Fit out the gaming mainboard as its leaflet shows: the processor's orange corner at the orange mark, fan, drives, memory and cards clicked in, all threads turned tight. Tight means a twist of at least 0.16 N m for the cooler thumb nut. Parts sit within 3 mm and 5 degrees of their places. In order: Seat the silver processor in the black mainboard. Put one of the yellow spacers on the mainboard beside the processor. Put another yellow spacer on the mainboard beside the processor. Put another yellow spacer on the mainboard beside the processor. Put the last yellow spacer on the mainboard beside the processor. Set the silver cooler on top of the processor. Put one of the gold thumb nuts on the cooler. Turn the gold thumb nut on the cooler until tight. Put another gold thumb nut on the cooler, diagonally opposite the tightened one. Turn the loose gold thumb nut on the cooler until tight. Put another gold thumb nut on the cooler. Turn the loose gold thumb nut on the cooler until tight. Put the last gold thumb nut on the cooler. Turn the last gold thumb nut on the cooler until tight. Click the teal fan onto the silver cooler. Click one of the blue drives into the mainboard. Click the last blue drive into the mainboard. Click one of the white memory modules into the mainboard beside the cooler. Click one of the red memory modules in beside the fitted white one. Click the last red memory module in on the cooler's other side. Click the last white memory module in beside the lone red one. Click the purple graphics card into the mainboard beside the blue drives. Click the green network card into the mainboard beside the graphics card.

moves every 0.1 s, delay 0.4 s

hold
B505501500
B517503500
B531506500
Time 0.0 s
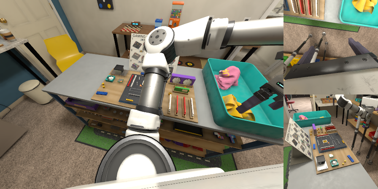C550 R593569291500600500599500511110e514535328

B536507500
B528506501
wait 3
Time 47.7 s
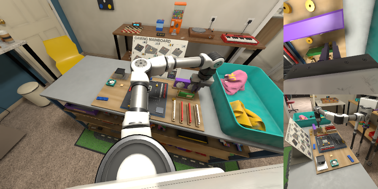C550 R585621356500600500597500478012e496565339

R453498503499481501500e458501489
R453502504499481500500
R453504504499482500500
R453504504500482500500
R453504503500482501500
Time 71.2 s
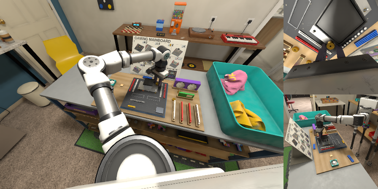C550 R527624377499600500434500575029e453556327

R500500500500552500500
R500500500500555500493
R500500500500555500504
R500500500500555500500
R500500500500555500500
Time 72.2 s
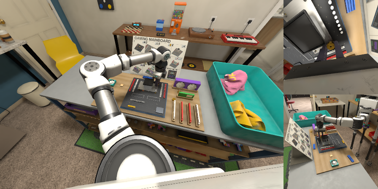C550 R527625376499600500556500583031e452561327

R500500500500447500500
R500500500500445500500
R500500500500445500500
R500500500500445500500
R500500500500445500500
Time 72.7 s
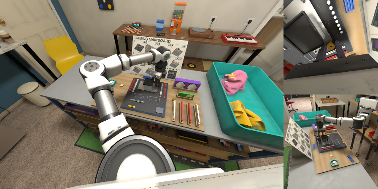C550 R527625376499600500542500591029e452561327

R500500500500448500489
R500500500500466500500
R500500500501486500500
R500500500
hold
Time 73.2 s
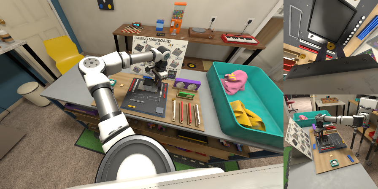C550 R527625376499600499450500587029e453557327

hold
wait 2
R500500500500521500500
R500500500500543500500
R500500500499555500500
R500500500499555500500
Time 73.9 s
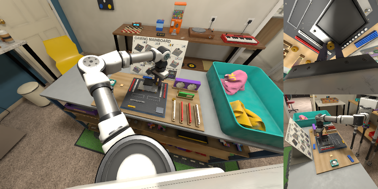C550 R527625376499600500434500575023e453556327

R500500500500555500500
R500500500500555500500
R500500500499555500500
R500500500499552500510
R500500500499534500506
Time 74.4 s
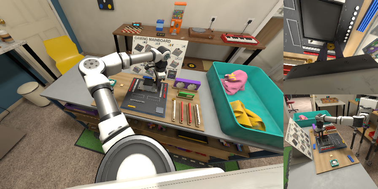C550 R527625376499600500493500600023e452559327

R500500500500510500500
R500500500500481500500
R500500500500459500500
R500500500500447500500
R500500500500445500500
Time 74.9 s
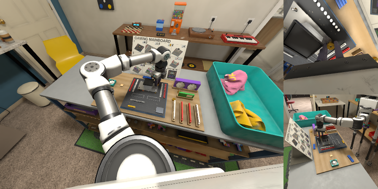C550 R527625376499600500571500570023e452562327

R500500500500445500500
R500500500500445500500e500496499
R500500500500445500500
R500500500500448500490
R500500500500466500500
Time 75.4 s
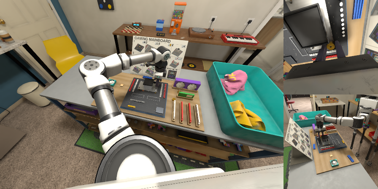C550 R527625376499600500515500599029e452560327

R500500500500490500500
R500500500500519500500
R500500500500541500500
R500500500500553500495
R500500500500555500500
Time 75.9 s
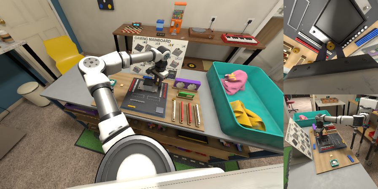C550 R527625376499600499435500576023e453557327

R500500500500555500500
R500500500500555500500
R500500500500555500500
R500500500499552500510
R500500500499534500506
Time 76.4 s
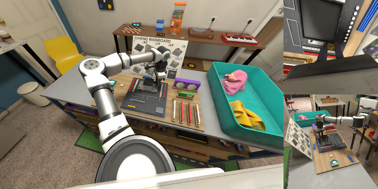C550 R527625376499600500493500600023e452559327

R500500500500511500500
R500500500500481500500
R500500500500459500500
R500500500500447500500
R500500500500445500500
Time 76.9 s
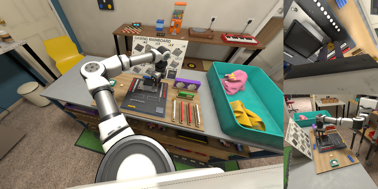C550 R527625376499600500571501570023e452563328

R500500500500445500500
R500500500500445500500
R500499500501445500500
R500499500501448500490
R500500500500466500500
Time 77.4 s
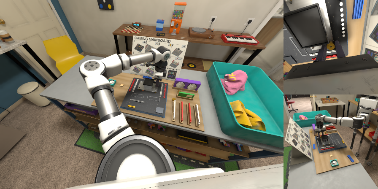C550 R527625376499600500515500599029e452560327

R500500500500489500500
R500500500500519500500
R500500500500541500500
R500500500500553500495
R500500500500555500500
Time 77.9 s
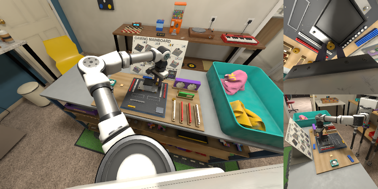C550 R527625376499600500435500576024e453556327

R500500500499555500500
R500500500499555500500
R500500500499556500500
R500500500500552500510
R500500500500534500506
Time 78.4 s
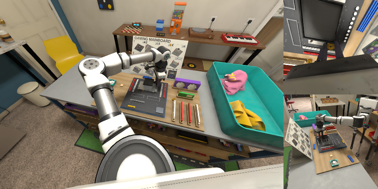C550 R527625376499600500493500600023e452559327

R500500500500510500500
R500500500500481500500
R500500500500459500500
R500500500500448500500
R500500500500445500500
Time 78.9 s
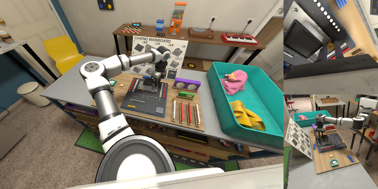C550 R527625376499600500571500571028e451562327

R500500500500445500500
R500500500500445500500
R500500500501445500500e500495499
R500500500501448500489
R500500500500466500500
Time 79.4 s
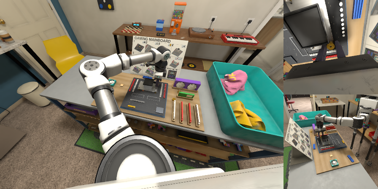C550 R527625376499600500515500599029e452560327

R500500500500486500500
hold
R500500500500500500500
hold
hold
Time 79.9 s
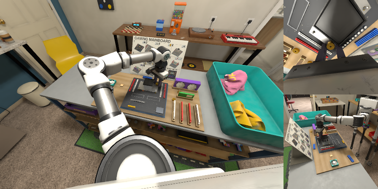C550 R527625377499600500435500576029e452557327

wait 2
R500500500500521500500
R500500500500543500500
R500500500500555500500
R500500500500555500500
R500500500499555500500
R500500500499555500500
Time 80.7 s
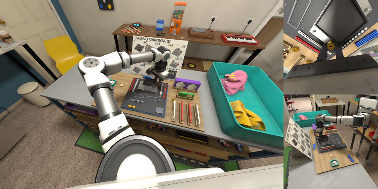C550 R527625376499600500441500580023e452557327

R500500500500555500500
R500500500500552500510
R500500500500534500505
R500500500500511500500
R500500500500481500500
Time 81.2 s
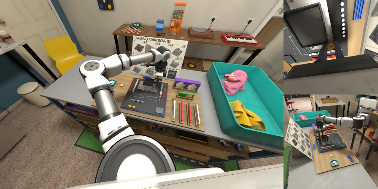C550 R527625376499600500531500595023e452561327

R500500500500459500500
R500500500500447500500
R500500501500445500500
R500500500500445500500
R500500500500445500500
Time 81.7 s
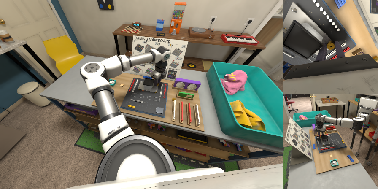C550 R527625376499600500565500576028e451563327

R500500500500445500500
R500500500501448500490
R500500500500466500500
R500500500500489500500
R500500500500519500500
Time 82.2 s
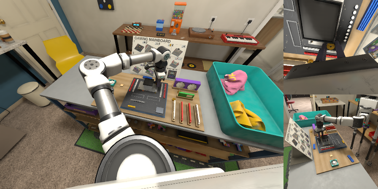C550 R527625376499600500478500597028e452559327

R500500500500541500500
R499500500500553500500
R499500500500555500500
R499500500500555500494
R500500500500555500500
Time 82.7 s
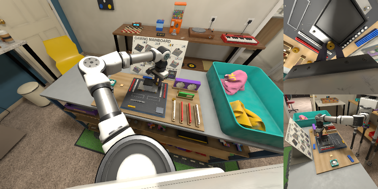C550 R527625376499600500442500581024e453557327

R500500500500555500500
R500499500500552500510
R499499501500534500505
R499499501500511500500
R499499501500481500500
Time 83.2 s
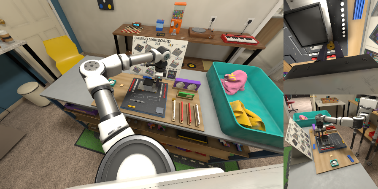C550 R527625376499600500531500595024e452561327

R500500500500459500500
R501501500500447500500
R501500500500445500500
R500500499500445500500
R500500499500445500500
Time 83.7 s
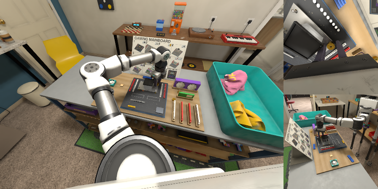C550 R527625377499600500565500576034e451562327

R500500500500444500500e500496499
R500500500500448500490
R500500500500466500500
R500500500500490500500
R500500500500519500500
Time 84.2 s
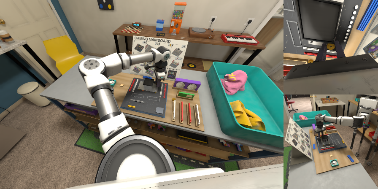C550 R527625376499600500487500599029e452559327

R500500500500541500500
R500500500500553500500
R500500500500555500494
R500500500500555500500
R500500500500555500500
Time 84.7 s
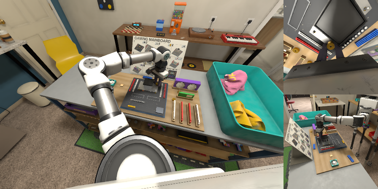C550 R527625376499600500437500577024e452558327

R500500500500555500500
R500500500499552500510
R500500500499534500505
R500500500500511500500
R500500500500481500500
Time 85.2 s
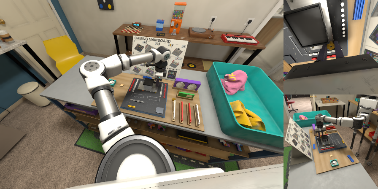C550 R527625376499600500531500595024e452561327

R500500500500459500500
R500500500500447500500
R500500500500445500500
R500500500500445500500
R500500500500445500500
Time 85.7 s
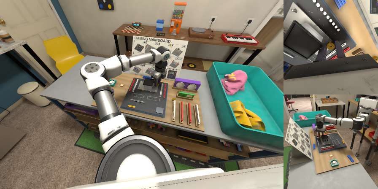C550 R527625376499600500565500576029e451563328

R500500500501445500500
R500500500501448500489
R500500500500466500500
hold
R500500500500498500500
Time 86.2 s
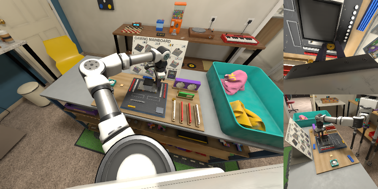C550 R527625376499600499487500599029e452559327

hold
hold
hold
hold
R500499500500521500500
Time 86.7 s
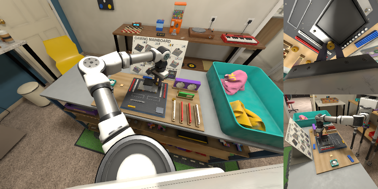C550 R527625376500600500434500575025e452557327

R500499500500543500500
R500499500500555500500
R500499500500555500500
R500499500500555500500
R500499500500555500500
R500499500500555500500
R500499500500552500510
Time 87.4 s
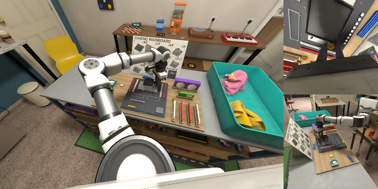C550 R527625376499600500475500597024e452559327

R500499500500534500505
R500499500500510500500
R500499500500481500500
R500500500500459500500
R500501500500447500500
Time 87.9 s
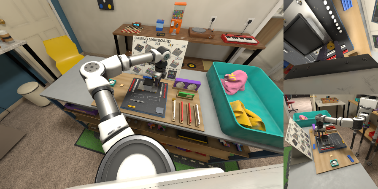C550 R527625376499600500564500577024e451563327

R500500500500445500500
R500500500500445500500
R500500500500445500500
R500500500500445500500e500496499
R500500500500448500489
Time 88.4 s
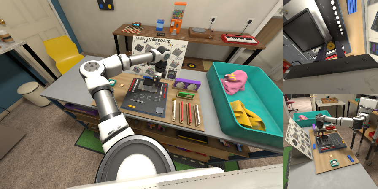C550 R527625376499600500534500594029e452561327

R500500500500466500500
R500500500500490500500
R500500500500519500500
R500500500500541500500
R500500500500553500493
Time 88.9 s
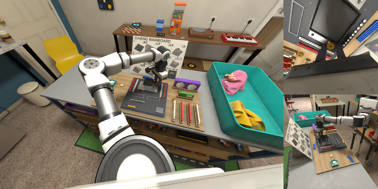C550 R527625376499600500444500583029e452558327

R500500500500555500504
R500500500500555500500
R500500500500555500500
R500500500500555500500
R500500500499552500510
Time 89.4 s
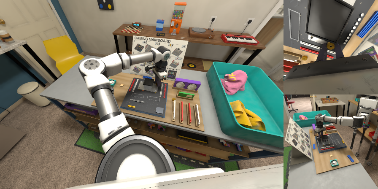C550 R527625376499600500475500597024e452559327

R500500500499534500505
R500500500500511500500
R500500500500481500500
R500500500500459500500
R500500500500447500500
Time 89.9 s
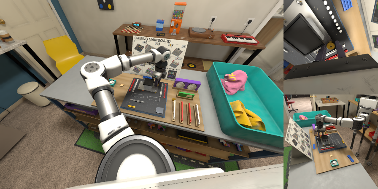C550 R527625376499600500564500577034e452563328

R500500500501445500500
R500500500501445500500
R500500500500445500500
R500500500500445500500
R500500500500448500489
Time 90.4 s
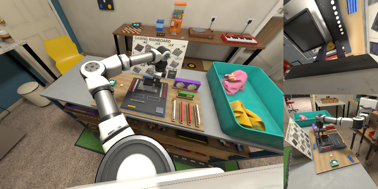C550 R527625376499600500534501594029e452562327

R500500500500466500500
R500500500500489500500
R500500500500519500500
R500500500500541500500
R500500500500553500500
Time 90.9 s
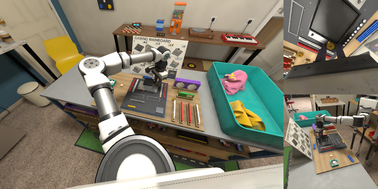C550 R527625376499600500444500583029e452557327

R500500500500555500500
R500500500500555500500
R500500500500555500500
R500500500499556500500
R500500500499552500510
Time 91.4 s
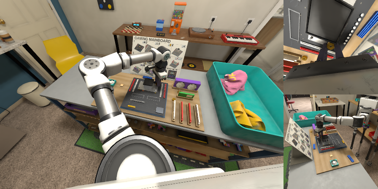C550 R527625376499600500475500597023e452559327

R500499500499534500506
R500499500500510500500
R500500500500481500500
R500501500500459500500
R500500500500447500500
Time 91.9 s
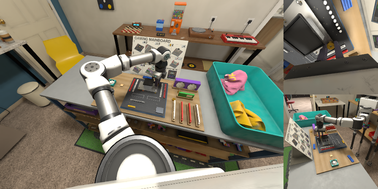C550 R527625376499600500564501577023e452563328

R500500500500445500500
R500500500500445500500
R500500500500445500500e500496499
R500500500501445500500
R500500500501448500490
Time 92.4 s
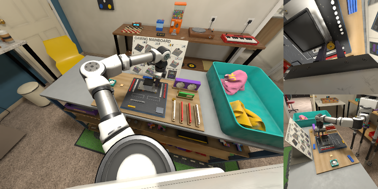C550 R527625376499600500534500594029e452561327

R500500500500466500500
hold
R500500500500498500500
hold
hold
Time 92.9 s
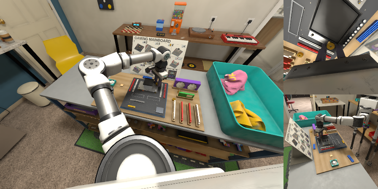C550 R527625376499600500444499583029e452558327

hold
R500500500500500500495
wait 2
R500500500500522500500
R500500500500543500500
R500500500500554500500
R500500500500555500500
